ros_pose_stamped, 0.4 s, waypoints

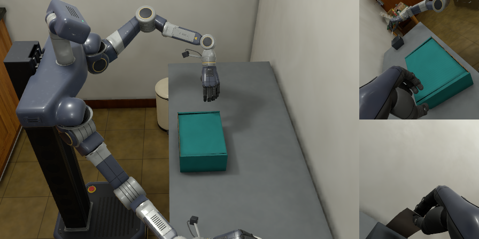R 664 -561 960, 86 -1 -51, 51 0 86, 0, tips 15 41 124, 21 52 125, 4 52 125, -13 51 121, -28 49 109. L 567 148 984, 1 0 -100, -2 100 0, 29, tips 15 -25 124, 21 -69 126, 4 -69 125, -12 -69 121, -27 -72 109. Base. Camera 415 -1113 2044, 2 72 -69, 100 -3 0
right_pose: {position: {x: 0.6643, y: -0.5607, z: 0.9598}, orientation: {x: 0.616, y: 0.611, z: 0.350, w: 0.353}}
right_gripper: {position: 0.0000}
right_thumb: {thumb_x: 0.0148, thumb_y: 0.0409, thumb_z: 0.1236}
right_index: {index_x: 0.0207, index_y: 0.0517, index_z: 0.1251}
right_middle: {middle_x: 0.0042, middle_y: 0.0522, middle_z: 0.1250}
right_ring: {ring_x: -0.0125, ring_y: 0.0511, ring_z: 0.1206}
right_little: {little_x: -0.0280, little_y: 0.0494, little_z: 0.1092}
left_pose: {position: {x: 0.5666, y: 0.1482, z: 0.9844}, orientation: {x: -0.012, y: 1.000, z: -0.001, w: 0.003}}
left_gripper: {position: 0.0291}
left_thumb: {thumb_x: 0.0151, thumb_y: -0.0249, thumb_z: 0.1243}
left_index: {index_x: 0.0206, index_y: -0.0692, index_z: 0.1256}
left_middle: {middle_x: 0.0041, middle_y: -0.0688, middle_z: 0.1252}
left_ring: {ring_x: -0.0124, ring_y: -0.0695, ring_z: 0.1214}
left_little: {little_x: -0.0270, little_y: -0.0715, little_z: 0.1095}
base: {forward: 0.0000, left: 0.0000, turn_left: 0.000}

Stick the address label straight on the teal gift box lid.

right_pose: {position: {x: 0.6656, y: -0.5606, z: 0.9751}, orientation: {x: 0.616, y: 0.611, z: 0.350, w: 0.353}}
right_gripper: {position: 0.0005}
right_thumb: {thumb_x: 0.0157, thumb_y: 0.0499, thumb_z: 0.1205}
right_index: {index_x: 0.0200, index_y: 0.0443, index_z: 0.1225}
right_middle: {middle_x: 0.0040, middle_y: 0.0484, middle_z: 0.1233}
right_ring: {ring_x: -0.0125, ring_y: 0.0509, ring_z: 0.1205}
right_little: {little_x: -0.0279, little_y: 0.0493, little_z: 0.1092}
left_pose: {position: {x: 0.5666, y: 0.1483, z: 0.9844}, orientation: {x: -0.012, y: 1.000, z: -0.001, w: 0.002}}
left_gripper: {position: 0.0293}
left_thumb: {thumb_x: 0.0152, thumb_y: -0.0246, thumb_z: 0.1244}
left_index: {index_x: 0.0206, index_y: -0.0691, index_z: 0.1257}
left_middle: {middle_x: 0.0041, middle_y: -0.0688, middle_z: 0.1249}
left_ring: {ring_x: -0.0125, ring_y: -0.0699, ring_z: 0.1214}
left_little: {little_x: -0.0271, little_y: -0.0720, little_z: 0.1095}
